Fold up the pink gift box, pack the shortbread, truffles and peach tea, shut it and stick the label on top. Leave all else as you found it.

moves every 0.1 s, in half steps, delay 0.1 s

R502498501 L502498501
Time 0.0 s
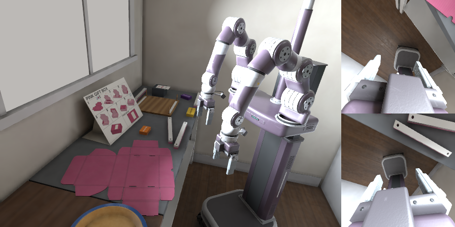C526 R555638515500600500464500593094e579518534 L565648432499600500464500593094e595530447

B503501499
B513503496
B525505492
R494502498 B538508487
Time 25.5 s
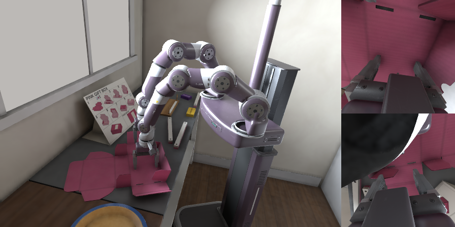C526 R475663490503600497403502476080e506547508 L481681463500600497597501523093e514563458

R484520497
R486514497499500504492
R488514498
R486510497
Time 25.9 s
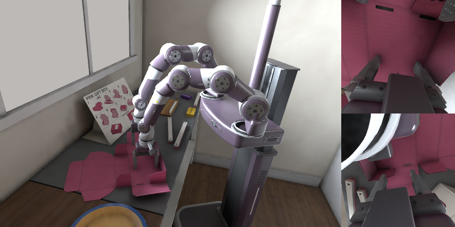C526 R471665490502600497403501476066e504550507 L481681463500600497597501523093e514563458

hold
hold
hold
hold
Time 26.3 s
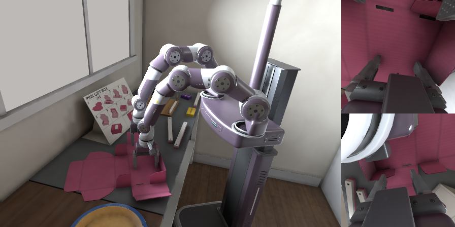C526 R471665490503600497403502476067e504551507 L481681463500600497597501523093e514564458

L499470497
L497422497
R496510499 L500388500
L520392503
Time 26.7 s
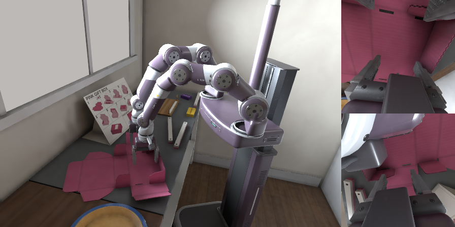C526 R469666489503600497403502476066e504551507 L480671463500600497597500523094e515557457

L549422511499498496500
L572462517501498492500
L565512514501500492500
L540548508
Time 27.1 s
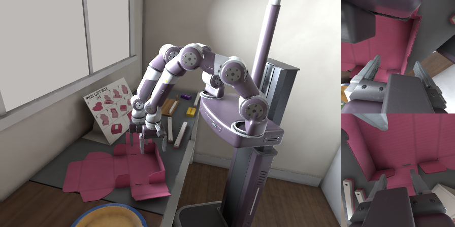C526 R469665489502600497403502476066e504551507 L491658466503600497597498524094e523542458

L510576501
L487586495
L477574492
L477552494
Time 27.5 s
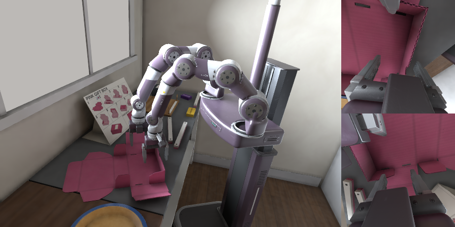C526 R469665489503600497403502476066e504551507 L492674466505600497597496523094e519552460

L484534497
L491522497
L494518498
R501502498 L496518499
